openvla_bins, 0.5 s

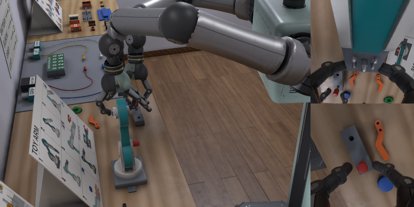R -73 -10 1552, -1 97 25, -99 -5 15, 32, tips 0 -26 145, 23 103 129, 0 24 146, -23 102 129. L -119 27 1345, 5 86 50, -98 15 -15, 45, tips 0 33 135, 23 -97 134, 0 -30 136, -23 -97 134. Base. Camera 876, -4 -85 -53

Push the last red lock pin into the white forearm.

128 128 128 128 128 128 67 128 128 128 128 128 128 128 128 128 128 128 128 126 108 125 143 126 130 61 128 127 126 128 134 132 128 128 126 128 134 132 128 128 128
